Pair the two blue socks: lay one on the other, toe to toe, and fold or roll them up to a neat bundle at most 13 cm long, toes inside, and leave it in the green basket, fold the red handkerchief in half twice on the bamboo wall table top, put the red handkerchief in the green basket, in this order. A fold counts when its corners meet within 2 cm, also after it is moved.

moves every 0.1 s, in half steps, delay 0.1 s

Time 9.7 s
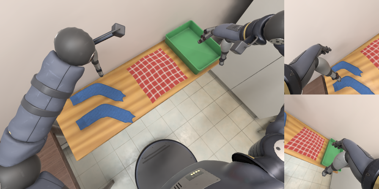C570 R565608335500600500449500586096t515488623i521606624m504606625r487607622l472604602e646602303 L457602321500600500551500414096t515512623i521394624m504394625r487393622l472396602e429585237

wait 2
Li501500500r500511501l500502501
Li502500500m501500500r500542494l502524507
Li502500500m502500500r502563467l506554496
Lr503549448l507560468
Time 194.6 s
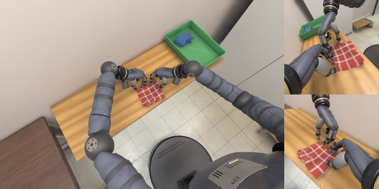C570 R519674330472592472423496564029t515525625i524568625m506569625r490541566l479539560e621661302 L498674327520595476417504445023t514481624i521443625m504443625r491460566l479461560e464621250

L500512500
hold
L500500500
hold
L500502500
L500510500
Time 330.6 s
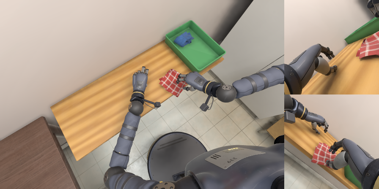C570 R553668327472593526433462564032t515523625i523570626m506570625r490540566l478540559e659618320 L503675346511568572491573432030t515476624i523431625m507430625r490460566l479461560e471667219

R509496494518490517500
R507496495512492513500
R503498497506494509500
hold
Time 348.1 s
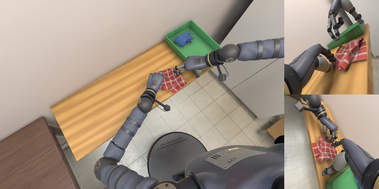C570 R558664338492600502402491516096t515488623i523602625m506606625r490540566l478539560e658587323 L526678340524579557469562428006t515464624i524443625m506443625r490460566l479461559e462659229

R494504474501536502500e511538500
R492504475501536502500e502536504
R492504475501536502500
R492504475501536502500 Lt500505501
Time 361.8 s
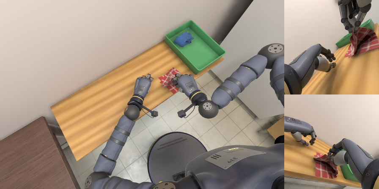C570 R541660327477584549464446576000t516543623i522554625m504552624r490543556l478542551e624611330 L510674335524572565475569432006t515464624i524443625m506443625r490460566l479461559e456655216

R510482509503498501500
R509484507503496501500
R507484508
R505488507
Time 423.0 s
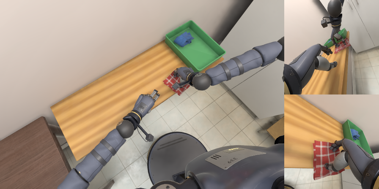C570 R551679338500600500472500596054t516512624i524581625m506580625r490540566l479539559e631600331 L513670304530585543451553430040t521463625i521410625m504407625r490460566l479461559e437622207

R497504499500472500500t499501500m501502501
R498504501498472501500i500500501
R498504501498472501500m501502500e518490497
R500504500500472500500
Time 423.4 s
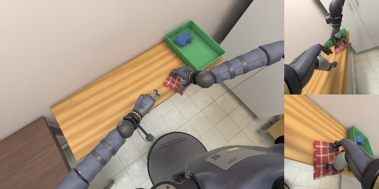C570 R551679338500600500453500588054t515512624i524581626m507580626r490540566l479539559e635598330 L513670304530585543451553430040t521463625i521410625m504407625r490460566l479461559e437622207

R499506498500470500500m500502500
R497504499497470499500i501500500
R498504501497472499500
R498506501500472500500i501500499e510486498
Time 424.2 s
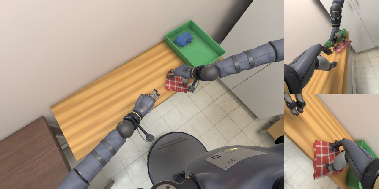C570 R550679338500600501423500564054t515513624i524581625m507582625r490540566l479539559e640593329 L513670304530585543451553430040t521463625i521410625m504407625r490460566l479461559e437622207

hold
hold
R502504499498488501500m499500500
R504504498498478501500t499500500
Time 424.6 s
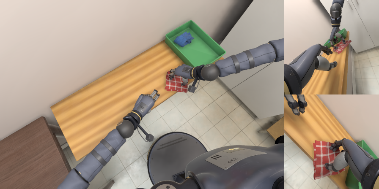C570 R549679338500600500422500562054t515512624i524581625m506582625r490540566l479539559e640593329 L513670304530585543451553430040t521463625i521410625m504407625r490460566l479461559e437622207

R504504500500474500500i500500501
R504504500500472500500
R504504498499470498500m501500501
R504506498499470498500i500499500m501500500e497486499
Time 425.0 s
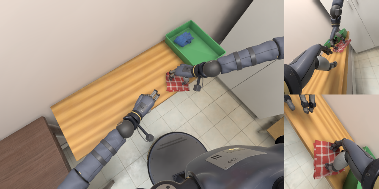C570 R550679338500600500411500546054t515513624i524582626m506582625r490540566l479539559e641589329 L513670304530585543451553430040t521463625i521410625m504407625r490460566l479461559e437622207

R503506497500470500500t499499500e504492498
R505506496500470500500i500499500e497488499
R506506498499470498500e485482500
R505506496499470498500e489484500
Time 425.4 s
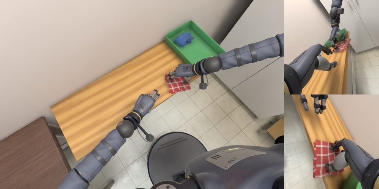C570 R550679338500600500403499525054t515512624i524582626m506581625r490540566l479539559e640586329 L513670304530585543451553430040t521463625i521410625m504407625r490460566l479461559e437622207

R506506493499470498500e500500500
R511506489499472498500e517522500
R512504487500472500500
R512504487500474500500i500499499
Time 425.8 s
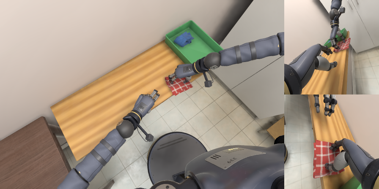C570 R552679336500600500400500504055t514512624i523582626m506582625r490540566l479539559e641586328 L513670304530585543451553430040t521463625i521410625m504407625r490460566l479461559e437622207

hold
R505504496t501499500i500499500
R501504497499498498500
hold
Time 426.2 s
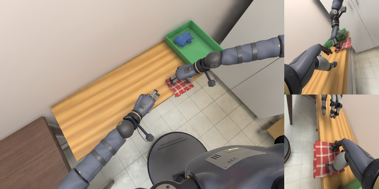C570 R553679335500600501400500496054t514512624i523581625m506582625r490540566l479539559e644590328 L513670304530585543451553430040t521463625i521410625m504407625r490460566l479461559e437622207

Ri501499500
R504504498t501500500
R506504493i501500500
R508500488e512504497
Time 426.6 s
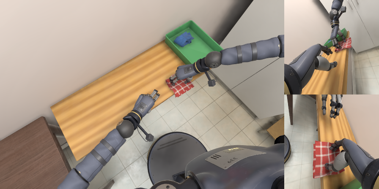C570 R553679335500600500400500495054t515512624i524581625m507582625r490540566l479539559e644591328 L513670304530585543451553430040t521463625i521410625m504407625r490460566l479461559e437622207

R509482490500502500500e519500494
R505464496500506500500
R502458495500510504500
R504464490500514506500i499500500e526486489
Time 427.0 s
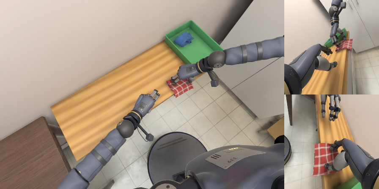C570 R554674333499600500400499498054t515512624i524581625m507582625r490540566l479539559e648589327 L513670304530585543451553430040t521463625i521410625m504407625r490460566l479461559e437622207

R508478484503522512500e544508486
R511486478503528518500e557542481
R515490472503532523500e571570473
R517490472505536524500
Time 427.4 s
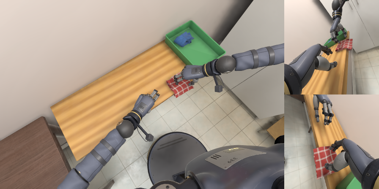C570 R555669329489599503402489516054t515512624i523581625m507582625r490540566l479539559e656591324 L513670304530585543451553430040t521463625i521410625m504407625r490460566l479461559e437622207

R515490474508536525500
R512496476509534527500
R508506477513534527500
R507516480518532529500
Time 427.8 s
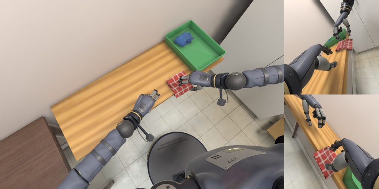C570 R558668324472595514413469539054t515512624i523581625m507582625r490540566l479539559e670610315 L513670304530585543451553430040t521463625i521410625m504407625r490460566l479461559e437622207

R507520480519530531500
R506522478518528529500
R503524481519528527500e499580455
R500526485519528527500e490576459
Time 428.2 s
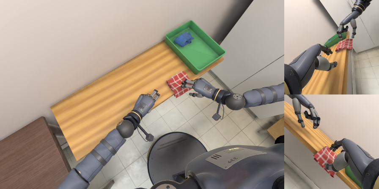C570 R559671320458584534433446551054t515512624i523581625m507582625r490541566l479539559e675630304 L513670304530585543451553430040t521463625i521410625m504407625r490460566l479461559e437622207

R497536493518524523500e483570464
R493548503515520516500e475562471
R486544512510514509500e472546485
R480526521506506504500e474526500
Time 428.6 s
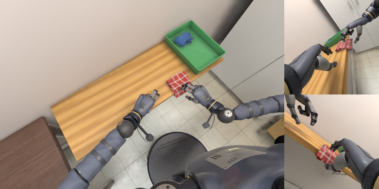C570 R558680320454572551452431554054t515512624i523581625m507582625r490541566l479539559e672645297 L513670304530585543451553430040t521463625i521410625m504407625r490460566l479461559e437622207

R476512527e476512510
R475504528e477506513
R482500520e482504509
Re493502505
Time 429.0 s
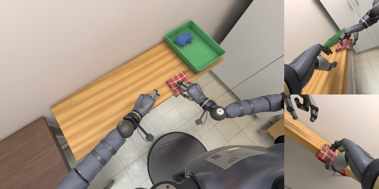C570 R553682326454571553453430554054t515512624i523581625m507582625r490541566l479539559e666649298 L513670304530585543451553430040t521463625i521410625m504407625r490460566l479461559e437622207

R500500500
hold
Rt500499500i500501500m500501500
R502502499t500491500i500510500m500509500
R505502496t500484500i500516500m500516500
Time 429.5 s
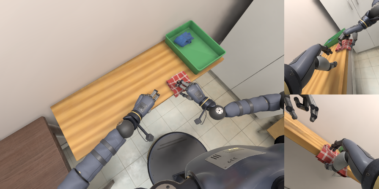C570 R553682326454571553453430554055t515512624i523581625m507582625r490541566l479539559e665649298 L513670304530585543451553430040t521463625i521410625m504407625r490460566l479461559e437622207

R504502494
hold
hold
hold
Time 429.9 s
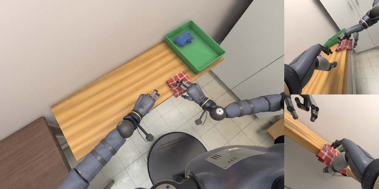C570 R553682325454571553453430554086t515496624i523597625m507598625r490541566l479539559e666649298 L513670304530585543451553430040t521463625i521410625m504407625r490460566l479461559e437622207

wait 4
R514498497t500505500i500495500m500495500 L513498521495504504500
R526496496 L525496541490510508500
R533496502501500502500t500505500i500495500m500495500 L536494557486514514500e498482602
R533496508t500502500i500499500m500499500 L542492565482518518500e507478618
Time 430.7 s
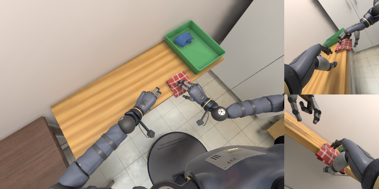C570 R556682324454571553453430553079t516500624i523593625m507594625r490541566l479539559e669648297 L516669308529587539447549431040t521463625i521410625m504407625r490460566l479461559e437621215

R531496513t500512501i500494501m500494500r500500499l500501499 L545492568482518518500
R531498518t500502500i500499500m500499500r500499500l500501500 L546490570481518516500
R529498518t500511500i500494500m500494500r500500499l500500499 L545492568479518517500
R526498517t499497499i500501499m499500500r500500501l500500501 L543492564480520519500
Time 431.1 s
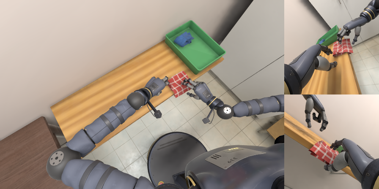C570 R563681327453571553454429553066t516508625i523588626m506589625r490540566l479539559e675643295 L525668322521595523433531433040t521463625i521410625m504407625r490460566l479461559e441616242

R518498512m500501500 L544498555483518518500
Ri500503500m500502500 L545504547487516516500
L546512539489516515500
Rt500499500 L546516538488518518500e564490573
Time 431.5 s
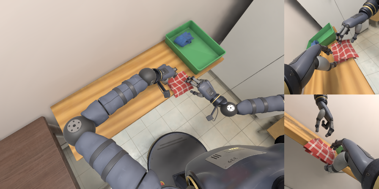C570 R567681330453571553454429553069t515505624i523589625m506589625r490540566l478539560e678640294 L534668334510599507421512441040t521463625i521410625m504407625r490460566l479461559e452611264

Re496496506 L535520527491514515500
L520520513497506508500
L508526503499502503500
L500528500
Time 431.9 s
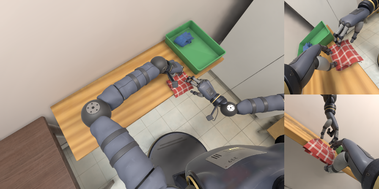C570 R567681330453570553454429553070t515504624i523590625m506589625r490540566l478539560e678639295 L542673340500600500414500448040t521463625i521410625m504407625r490460566l479461559e463610275

L499526498
L502526499
L502518499
hold
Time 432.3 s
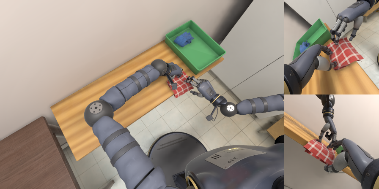C570 R567681330453571553454429553070t515504624i523590625m506589625r490540566l478539560e678639295 L542679340500600500414500449040t521463625i521410625m504407625r490460566l479461559e464614276

hold
hold
hold
R502510504509502505500
R500520506516504513500 L498506501
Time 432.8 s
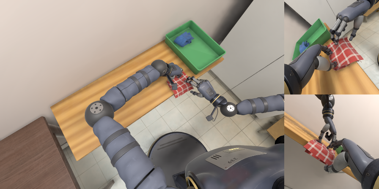C570 R567681330453571553454429553070t515504624i523590625m506589625r490540566l478539560e678639295 L542678340500600500414500449040t521463625i521410625m504407625r490460566l479461559e464614276

R497516510516504513500
R493508514513502512500
R488504518511502511500
R486500519507502508500
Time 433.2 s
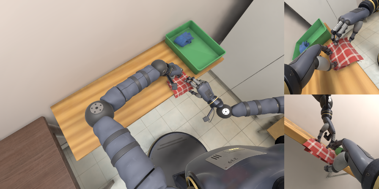C570 R566683332449560562462420546070t515504624i523590625m506589625r490540566l478539560e675645293 L542678340500600500414500449040t521463625i521410625m504407625r490460566l479461559e464614276

R491488515506502504500
R495480509
R497476503
R498478501
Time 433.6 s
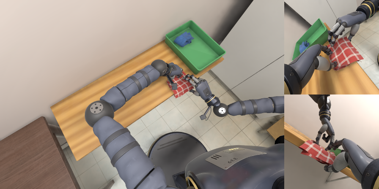C570 R564681335447555565465416542070t515504624i523590625m506589625r490540566l478539560e673646294 L542678340500600500414500449040t521463625i521410625m504407625r490460566l479461559e464614276

R500488500
R500496500
hold
hold
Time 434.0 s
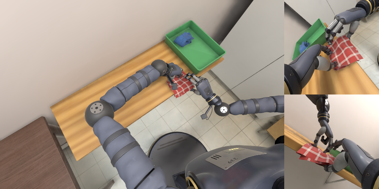C570 R564678335448555565465416542070t515504624i523590625m506589625r490540566l478539560e674645294 L542678340500600500414500449040t521463625i521410625m504407625r490460566l479461559e464614276

hold
R493492499
R487486494
R484488492
R481494490
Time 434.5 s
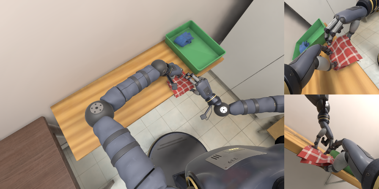C570 R562676334447555565465416542070t515504624i523590625m506589625r490540566l478539560e673646294 L542678340500600500414500449040t521463625i521410625m504407625r490460566l479461559e464614276

R480498489e483512507
R482500488e483512505
R482500488e484512502
R481500486
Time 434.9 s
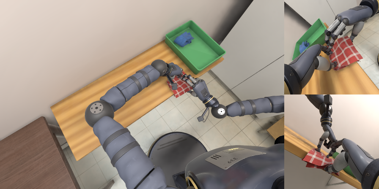C570 R558676331448555565465416542070t515504624i523590625m506589625r490540566l478539560e670648295 L542678340500600500414500449040t521463625i521410625m504407625r490460566l479461559e464614276

R480500487
R480500489
R480500489
R482500488
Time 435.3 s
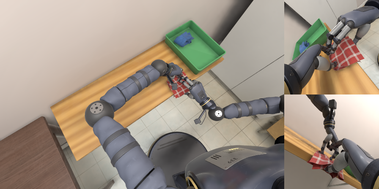C570 R553675328448555565465416542070t515504624i523590625m506589625r490540566l478539560e666651295 L542678340500600500414500449040t521463625i521410625m504407625r490460566l479461559e464614276

hold
R497502499
hold
R500500500
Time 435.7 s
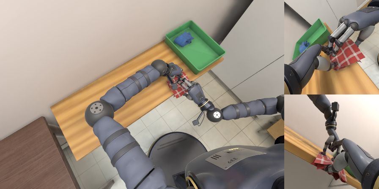C570 R552676327448555565465416542070t515504624i523590625m506589625r490540566l478539560e664653295 L542678340500600500414500449040t521463625i521410625m504407625r490460566l479461559e464614276

R500500500
R507506495 L496506502
R513512488 L493506505
R514514488 L494506507
R513514488 L492506507
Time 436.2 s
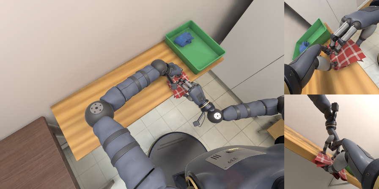C570 R553677326447555565465416542070t515504624i523590625m506589625r490540566l478539560e665653294 L542678340500600500414500449039t522462625i521410625m504407625r490460566l479461559e464614276

R513518488 L492504507
R513518488 L492504507
R511518489
R511516489
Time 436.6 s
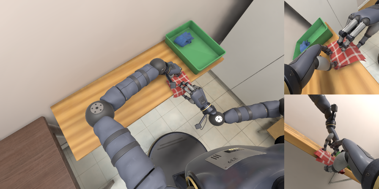C570 R556680323448555565465416542070t515504624i523590625m506589625r490540566l478539560e667653291 L541679342500600500414500449038t523462624i521410625m504407625r490460566l479461559e464614276

R506510493
R502504499
hold
hold
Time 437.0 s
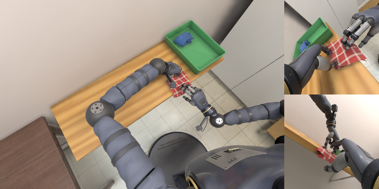C570 R557683321447555565465416542070t515504624i523590625m506589625r490540566l478539560e668654290 L540679342500600500414500449038t523462624i521410625m504407625r490460566l479461559e464614276

R504488498494500496500e506486510 L495504504499500503500
R507478497488498492500 L493504509498500505500
R509474496487496488500 L492504512498496505500
R509474496486496486500 L490504513499494503500
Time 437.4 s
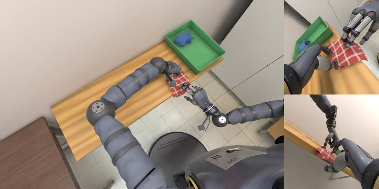C570 R558680321449561561462420547070t515504624i523590625m506589625r490540566l478539560e670651292 L540679343498600499414498449038t523462624i521410625m504407625r490460566l479461559e465614277

R507474497487498488500 L486504514500492500500
R507476497487498490500 L483504518500490500500
R504486498491498495500 L482504518501490502500
R502496499 L483504518501490502500
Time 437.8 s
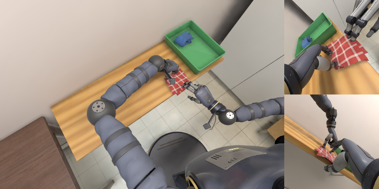C570 R560675320454570554454429553070t515504624i523590625m506589625r490540566l478539560e673646294 L537679346498600498418497443039t522462624i521409625m504407625r490460566l479461559e466614277

L484504519498490501500
L483504518498490501500
L489504511
hold
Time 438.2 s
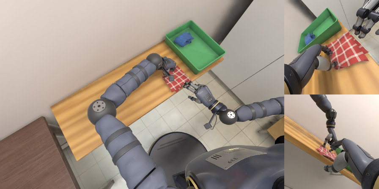C570 R561675320453570554454429553070t515504624i523590625m506589625r490540566l478539560e673645294 L534679350498600498422497438039t522462625i521409625m504407625r490460566l479461559e466614277

hold
hold
R482494509493500494500t500506500i500492500m500495500 L499500503495498509500
R466486516487502488500i500490500 L502498504489498515500e525474524
R461482520486502486500t500506500i500495500m500495500 L502496504485500517500
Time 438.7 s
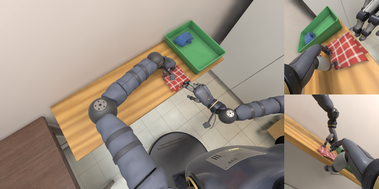C570 R558674321456574551452432556064t515507624i523585625m506587625r490540566l478539560e672646295 L534678350494600495422493437039t522462625i521409625m504407625r490460566l479461559e467613278

R461482520486502486500t500505500i500496500m500495500 L501496502487500516500
R463486520487502488500t500504500m500495500 L501500502492500512500
R464490519487502488500t500504500i500497500m500498500r500500499 L498502501
R468498522487502488500t501513499i500493499m500494499r500500497l501500498e454490536
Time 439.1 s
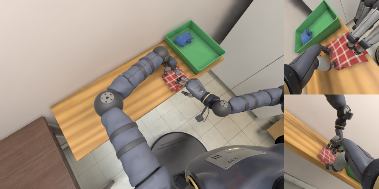C570 R550671325464582544447443563052t515513624i523579625m506581625r490540566l478539560e662646304 L535677350486598488423481439040t521463625i521409625m504407625r490460566l479461559e472608283

R470502523487502490500t500503500i500498500m500498500r500500499l501500500
R479508517491502493500t500497500i500502500m500500501r500500501
R489512511494502496500m500502501
R496510506m500501500
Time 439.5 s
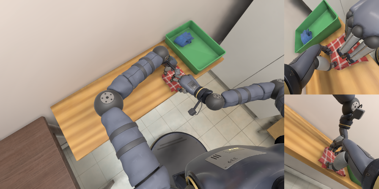C570 R545672328470588537445453569047t515516624i523578625m506579626r490540566l479539559e653645310 L535677350485598488423481439040t521463625i521409625m504407625r490460566l479461559e473608283

hold
hold
R500508500
R500516500
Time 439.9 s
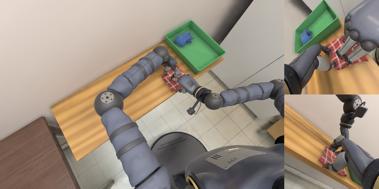C570 R544673329471588537445453569050t515514624i523579625m506579625r490540566l479539560e652645310 L535677350485598488423481439040t521463625i521409625m504407625r490460566l479461559e473608283

R498518501
R496512500
R493506499
R491506499
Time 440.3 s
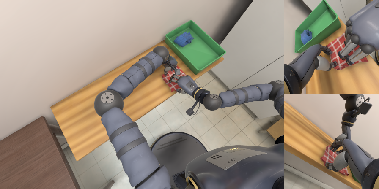C570 R544676329471588537445453569048t514516624i523579625m506579625r490540566l479539560e652647309 L535677350485598488423481439040t521463625i521409625m504407625r490460566l479461559e473608283

R489504500t501498501
R489504500t502497501
R488504498t502496501
R488504498
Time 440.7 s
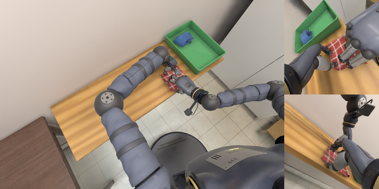C570 R542676328471588536445453569048t514517624i523579625m506579625r490540566l479539560e650647309 L535677350485598488423481439040t521463625i521409625m504407625r490460566l479461559e473608283

Rt502495501
Rt503495501
hold
Rt503495500
Rt503494500
R500498500t503494500
